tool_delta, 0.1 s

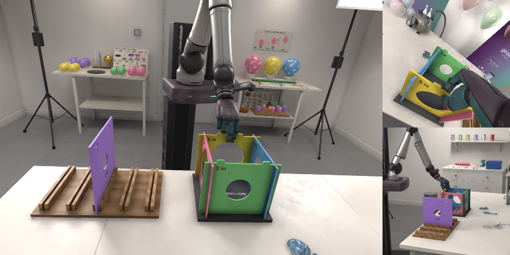R 163 340 718, 5 99 -10, 7 -10 -99, 1, tips 15 36 124, 22 53 126, 6 53 124, -9 40 62, -21 38 55. Base. Camera 1283, 3 40 92, 100 -8 0

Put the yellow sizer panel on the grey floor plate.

R501501492500500500510t500494499i500508499m500508500r500500500l500500500
